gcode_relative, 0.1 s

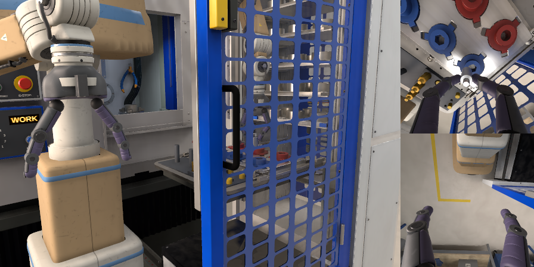R 340 -65 183, 0 0 -100, 0 100 0, 126, tips 0 -74 146, 0 74 147. L 120 562 111, 0 0 -100, 71 71 0, 17, tips 0 16 145, 0 -18 146. Base. Camera 833 -186 304, -80 58 -17, 59 81 -2

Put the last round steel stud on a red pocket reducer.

T2 G91 G1 X3.0 Y24.3 Z-1.5 A0.0 B0.0 C0.0 S2.2
